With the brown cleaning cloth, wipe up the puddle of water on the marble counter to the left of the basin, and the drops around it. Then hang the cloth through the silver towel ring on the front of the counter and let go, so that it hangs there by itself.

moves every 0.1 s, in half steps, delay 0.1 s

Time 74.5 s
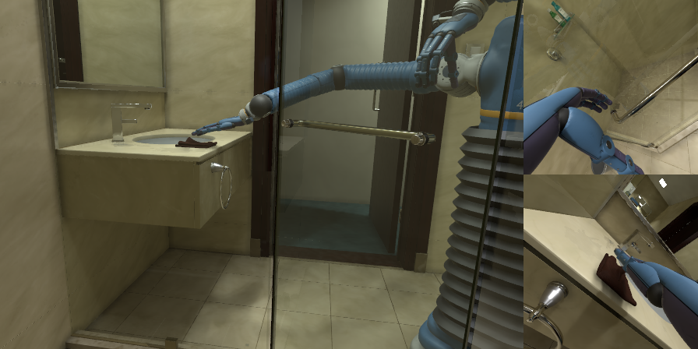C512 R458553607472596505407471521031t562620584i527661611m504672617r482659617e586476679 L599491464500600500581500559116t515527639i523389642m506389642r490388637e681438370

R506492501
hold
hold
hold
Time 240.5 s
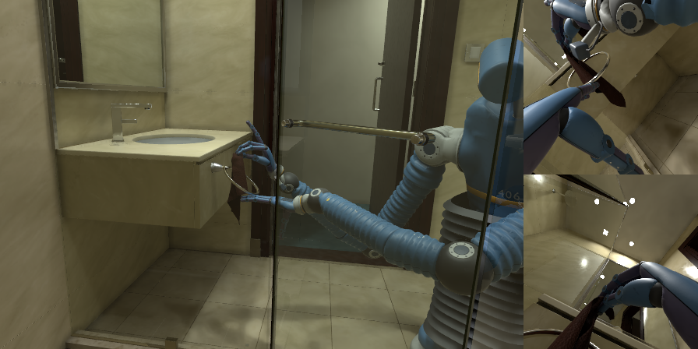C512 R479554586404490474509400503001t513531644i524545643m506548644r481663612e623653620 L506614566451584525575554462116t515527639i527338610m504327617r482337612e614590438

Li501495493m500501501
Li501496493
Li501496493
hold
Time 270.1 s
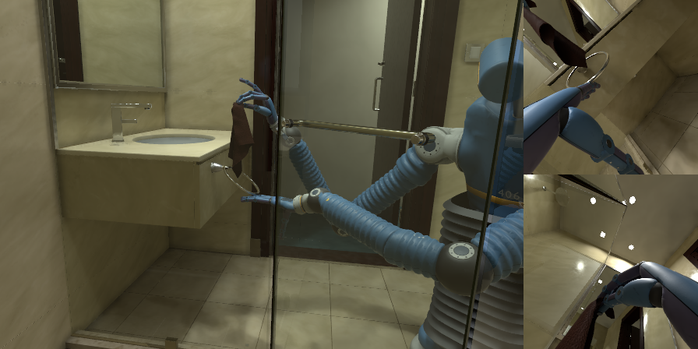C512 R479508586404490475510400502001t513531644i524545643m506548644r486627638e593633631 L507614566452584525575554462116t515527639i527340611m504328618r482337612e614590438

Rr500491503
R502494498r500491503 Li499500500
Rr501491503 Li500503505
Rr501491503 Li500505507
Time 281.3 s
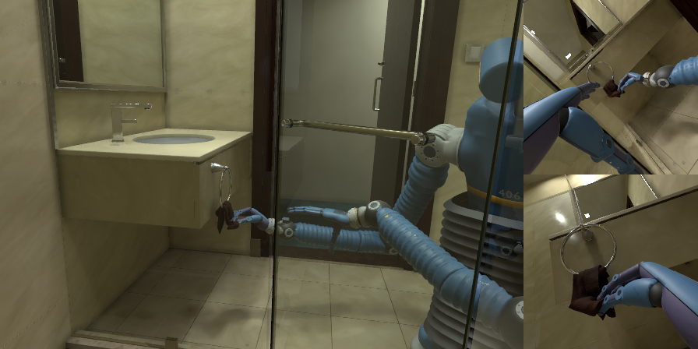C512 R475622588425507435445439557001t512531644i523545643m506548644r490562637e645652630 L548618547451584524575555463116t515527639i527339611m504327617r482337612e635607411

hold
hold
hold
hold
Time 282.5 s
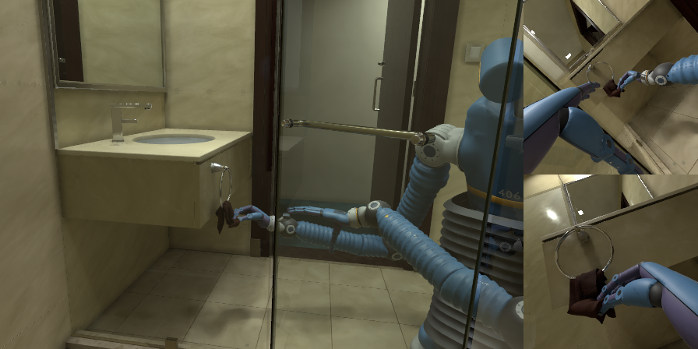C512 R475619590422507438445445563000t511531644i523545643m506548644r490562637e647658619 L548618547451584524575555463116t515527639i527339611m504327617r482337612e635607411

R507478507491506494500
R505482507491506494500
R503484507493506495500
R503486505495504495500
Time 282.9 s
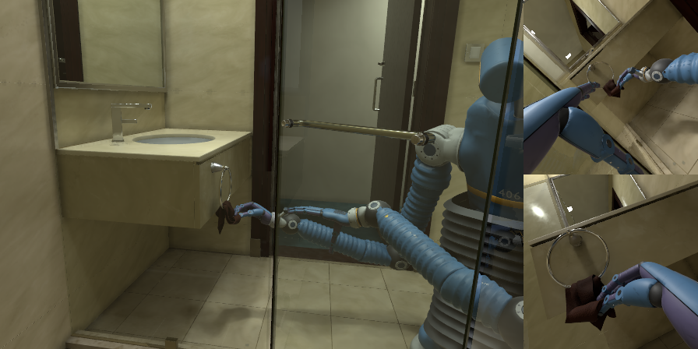C512 R476616591420507441445451568000t511531644i523544643m506548644r490562637e647661610 L548618547451584524575555463116t515527639i527339611m504327617r482337612e635607411

R504490503
hold
hold
hold
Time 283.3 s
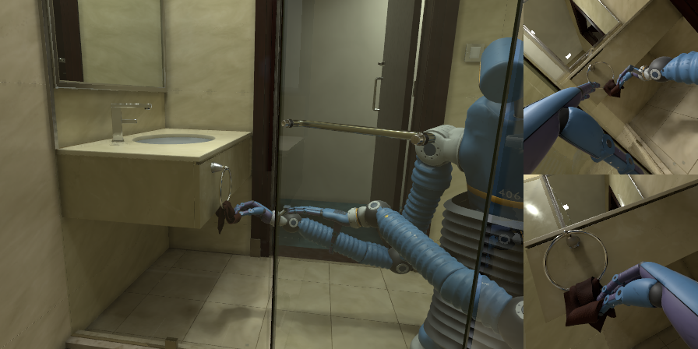C512 R476615592419507441445453569000t511531644i523544643m506548644r490562637e647663604 L548618547451584524575555463116t515527639i527339611m504327617r482337612e635607411

hold
hold
R500496500
hold
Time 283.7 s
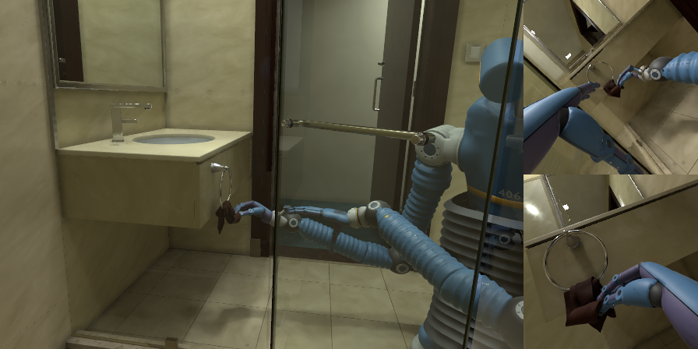C512 R476615592419507441445453569000t511531644i523544643m506548644r490562637e646663604 L548618547451584524575555463116t515527639i527339611m504327617r482337612e635607411

hold
hold
hold
R508486499506502503500
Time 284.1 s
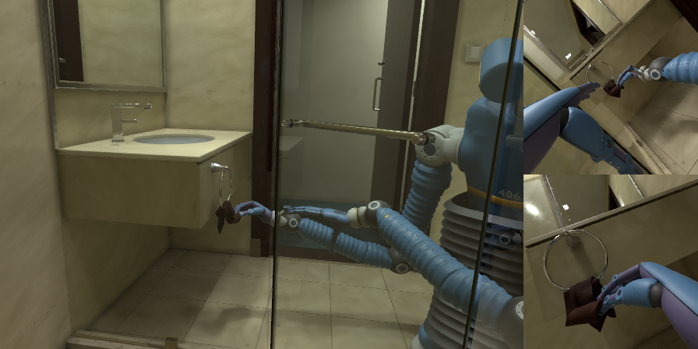C512 R476615592419507441445453569000t511531644i523544643m506548644r490562637e646663604 L548618547451584524575555463116t515527639i527339611m504327617r482337612e635607411

R514478498511504506500
R523472498519506509500
R527466498522508512500
R527462498524508512500
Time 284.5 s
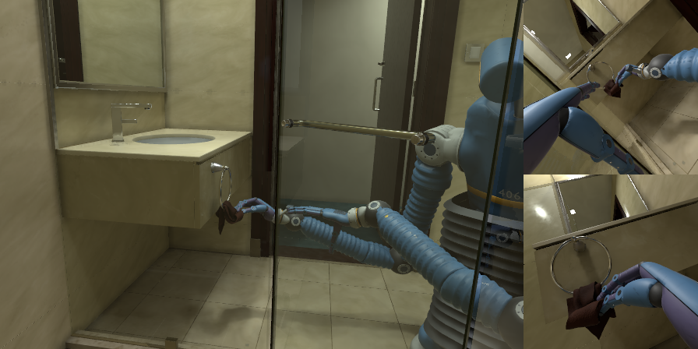C512 R479612592417509445450444566000t511531644i523544643m506548644r490562637e648663604 L548618547451584524575555463116t515527639i527339611m504327617r482337612e635607411

R521460495526508512500
R515460496528508513500
R511458496528506513500
R509460495529506511500
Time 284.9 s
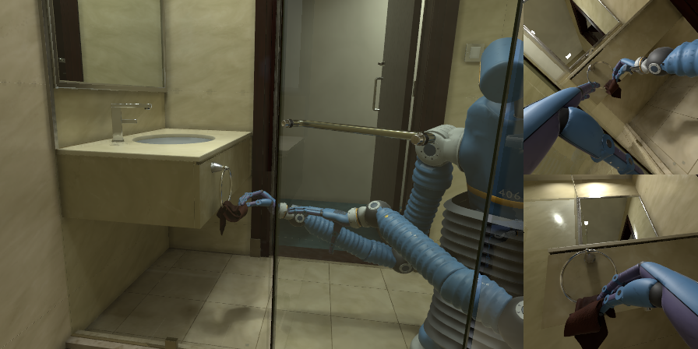C512 R483604591413512452460427556000t512531644i523545643m506548644r490562637e650663605 L548618547451584524575555463116t515527639i527339611m504327617r482337612e635607411

R505460493529506511500
R501458492529504511500
R497456493529504509500
R493456495529504507500
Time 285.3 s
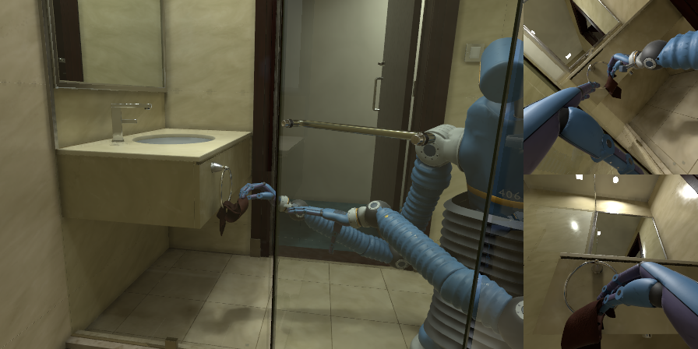C512 R483597590410515459467414540001t512531644i524545643m506548644r490562637e648661612 L548618547451584524575555463116t515527639i527339611m504327617r482337612e635607411

R489454494529504507500
R487454494531504507500
R485456493531504507500
R485456493530502505500
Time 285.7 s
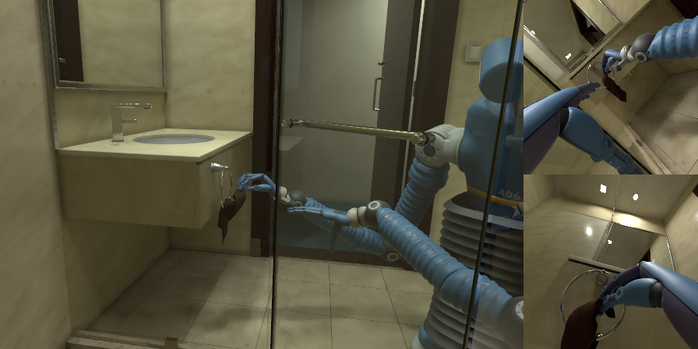C512 R480587589408520467473405518001t512531644i524545643m506548644r490562637e640655624 L548618547451584524575555463116t515527639i527339611m504327617r482337612e635607411

R485458493530502501500
R487462494528502501500e467460563
R490468496524502500500e473462554
R492472497518502499500e477470541
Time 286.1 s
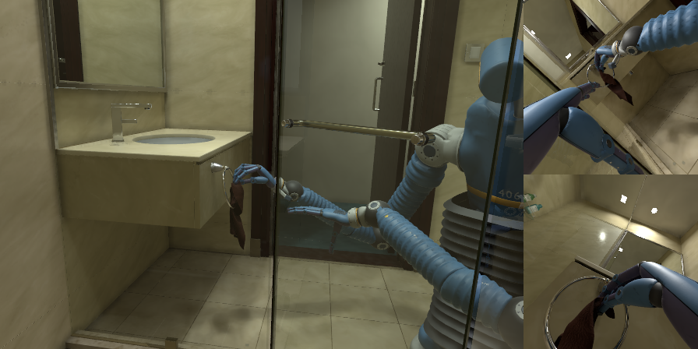C512 R477581589407525472474403500001t512531644i524545643m506548644r490562637e635649634 L548618547451584524575555463116t515527639i527339611m504327617r482337612e635607411

R494478497512502500500e481478529
R498486498506500501500e489488516
R502492500502500500500
R502492500
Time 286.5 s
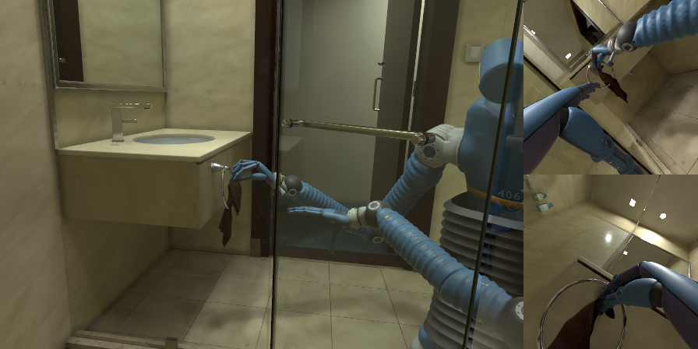C512 R475578588407527475474404493000t512531644i524545643m506548644r490562637e631644641 L548618547451584524575555463116t515527639i527339611m504327617r482337612e635607411

hold
hold
hold
hold
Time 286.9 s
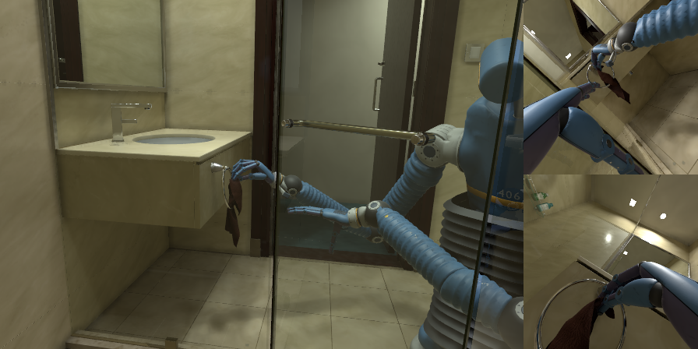C512 R475578588407527475474404493000t512531644i524545643m506548644r490562637e631644640 L548618547451584524575555463116t515527639i527339611m504327617r482337612e635607411

hold
hold
hold
hold
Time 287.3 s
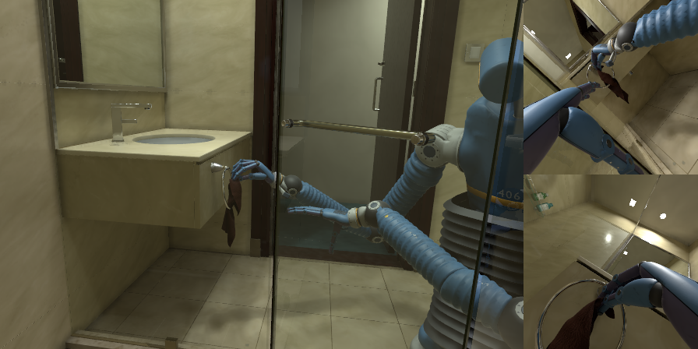C512 R475578588407527475474404493000t512531644i524545643m506548644r490562637e631644640 L548618547451584524575555463116t515527639i527339611m504327617r482337612e635607411

hold
hold
hold
hold
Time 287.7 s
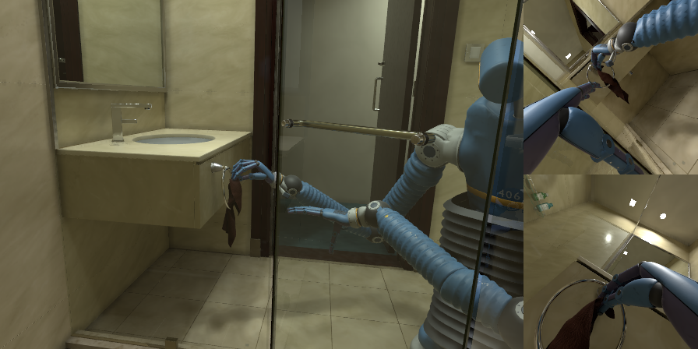C512 R475578588407527475474404493000t512531644i524545643m506548644r490562637e631644640 L548618547451584524575555463116t515527639i527339611m504327617r482337612e635607411

hold
hold
hold
hold
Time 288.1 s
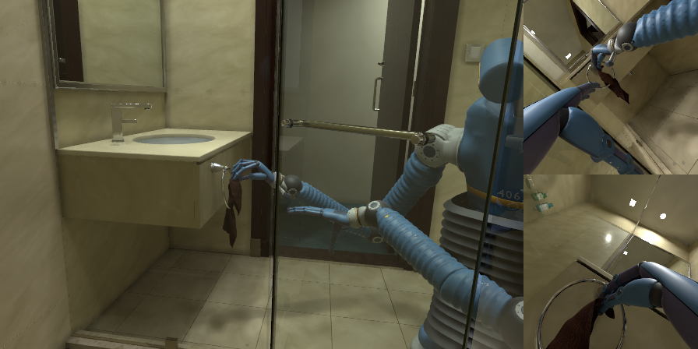C512 R475578588407527475474404493000t512531644i524545643m506548644r490562637e631644640 L548618547451584524575555463116t515527639i527339611m504327617r482337612e635607411

hold
hold
hold
hold
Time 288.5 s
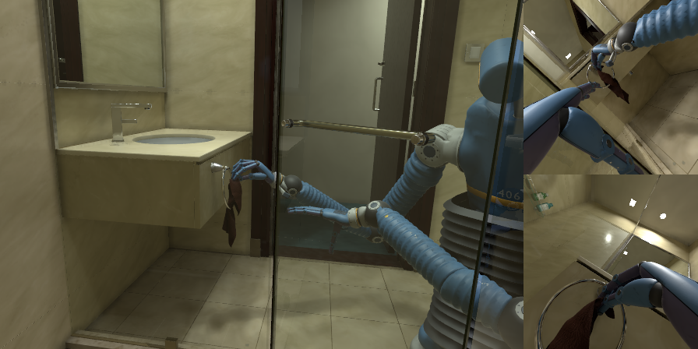C512 R475578588407527475474404493000t512531644i524545643m506548644r490562637e631644640 L548618547451584524575555463116t515527639i527339611m504327617r482337612e635607411

hold
R506502501498502502500
R508512501492504501500
R512522500488504502500
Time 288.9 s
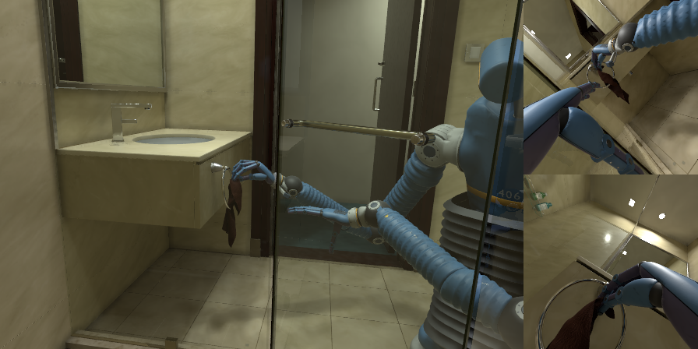C512 R476579589407527476474404495000t512531644i524545643m506548644r490562637e631645639 L548618547451584524575555463116t515527639i527339611m504327617r482337612e635607411

R514526498483506503500
R518530501481508503500
R518532501479508503500
R520534501478506500500
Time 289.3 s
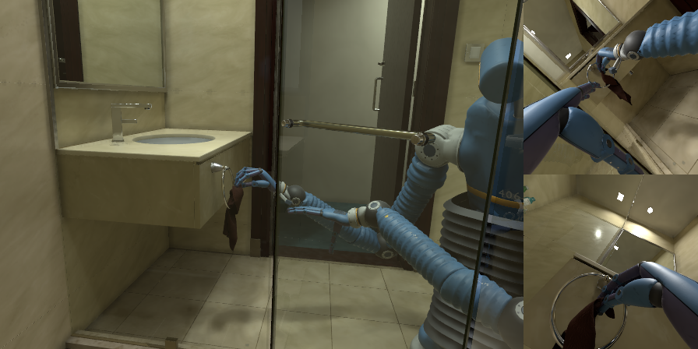C512 R479586589405522477476403508000t512531644i524545643m506548644r490562637e637655623 L548618547451584524575555463116t515527639i527339611m504327617r482337612e635607411

R520534499476502500500
R522534502474500500500
R522534502474498500500
R520534501472498499500
